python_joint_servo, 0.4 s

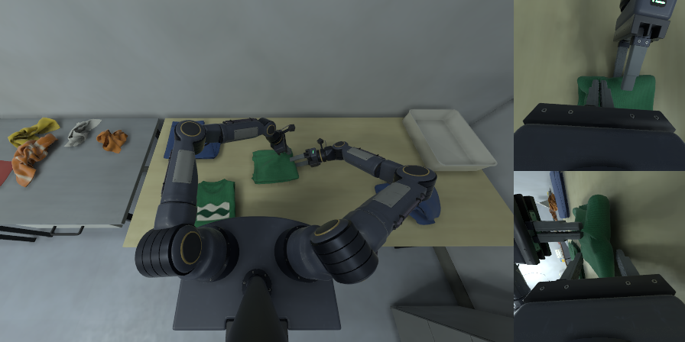R joints 56 80 45 74 -12 59 -28, 493 -197 46, 0 88 -47, 4 -47 -88, 62. L joints 3 90 49 66 -58 41 -40, 541 -167 73, 0 -57 -82, -100 -4 2, 3. Torso joints 578. Base. Head 0 62. Camera 38 -2 813, 47 0 -88, 0 -100 0
right.servo_j([0.971, 1.398, 0.783, 1.300, -0.218, 1.026, -0.483])
right.gripper.move(0.062)
left.servo_j([0.060, 1.572, 0.858, 1.146, -1.015, 0.724, -0.703])
left.gripper.move(0.003)
torso.move(0.578)
base.move(0.000, 0.000, 0.000)
head.move(-0.002, 1.083)

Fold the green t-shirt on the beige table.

right.servo_j([0.941, 1.406, 0.777, 1.343, -0.214, 0.960, -0.462])
left.servo_j([0.060, 1.570, 0.859, 1.147, -1.014, 0.724, -0.702])
left.gripper.move(0.005)
head.move(0.000, 1.083)
